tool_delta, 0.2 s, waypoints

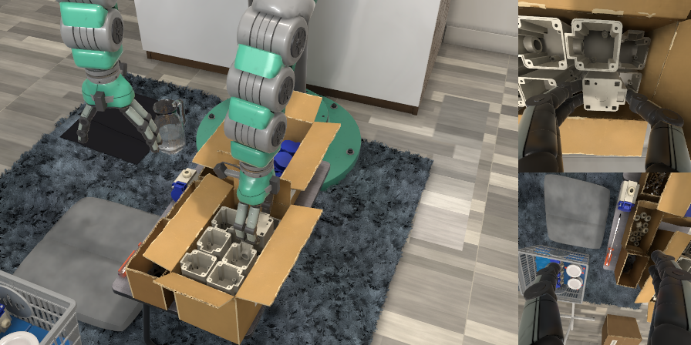R -287 710 873, 0 100 0, 99 0 -14, 126, tips 0 -75 146, 12 74 147, -12 74 147. L -17 827 753, 0 100 0, 42 0 91, 53, tips 0 35 145, 12 -35 147, -12 -35 146. Camera 1236, -1 68 74, 100 2 0

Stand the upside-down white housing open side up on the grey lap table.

R508514492482500506484t500512500i500488500m500488500 L501498473500500500485t500486497i500511498m500511498
